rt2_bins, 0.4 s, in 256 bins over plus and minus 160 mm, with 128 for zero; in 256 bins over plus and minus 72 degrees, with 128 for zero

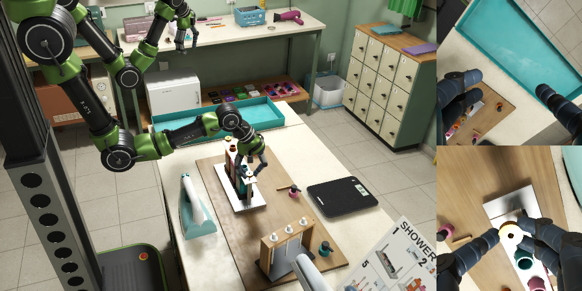R 582 -265 185, 0 0 -100, -96 28 0, 16, tips 0 -17 145, 12 17 147, -12 16 146. L 517 318 419, 0 0 -100, 79 62 0, 58, tips 0 38 146, 12 -37 147, -12 -37 147. Base. Camera 236 -1160 1006, 21 78 -59, 96 -28 -3

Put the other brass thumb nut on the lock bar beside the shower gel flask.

0 129 128 123 128 128 128 251 128 128 128 128 128 128 128 128 128 128 128 128 128 128 128 137 128 128 128 128 128 128 128 128 128 128 128 128
